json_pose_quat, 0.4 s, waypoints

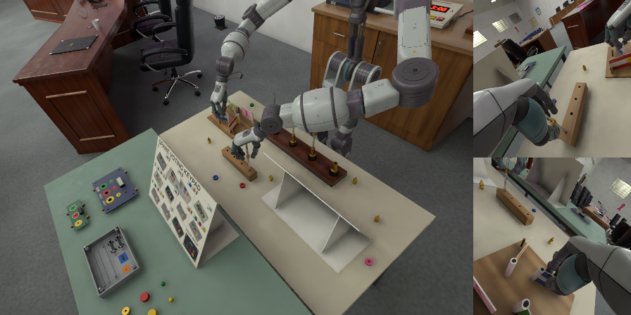R 614 -317 69, 0 0 -100, 95 33 0, 1, tips 22 48 154, 34 69 155, 9 70 154. L 747 112 150, 0 -2 -100, -72 69 -1, 24, tips 21 -36 153, 34 -82 154, 9 -80 155. Base. Camera 1160 815 1017, -31 -61 -73, -80 58 -14
{"right": {"position": [0.614, -0.317, 0.069], "rotation": [0.002, 0.581, 0.814, 0.000], "gripper": 0.001, "thumb": [0.022, 0.048, 0.154], "index": [0.034, 0.069, 0.155], "middle": [0.009, 0.070, 0.154]}, "left": {"position": [0.747, 0.112, 0.150], "rotation": [0.003, 0.394, -0.919, 0.007], "gripper": 0.024, "thumb": [0.021, -0.036, 0.153], "index": [0.034, -0.082, 0.154], "middle": [0.009, -0.080, 0.155]}, "base": [0.000, 0.000, 0.000]}

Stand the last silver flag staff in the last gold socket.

{"right": {"position": [0.614, -0.317, 0.068], "gripper": 0.000, "thumb": [0.022, 0.055, 0.151], "index": [0.033, 0.065, 0.154], "middle": [0.009, 0.068, 0.154]}, "left": {"position": [0.748, 0.112, 0.149], "rotation": [0.003, 0.395, -0.919, 0.007], "gripper": 0.020, "thumb": [0.021, -0.039, 0.152], "index": [0.034, -0.078, 0.154], "middle": [0.009, -0.077, 0.154]}}
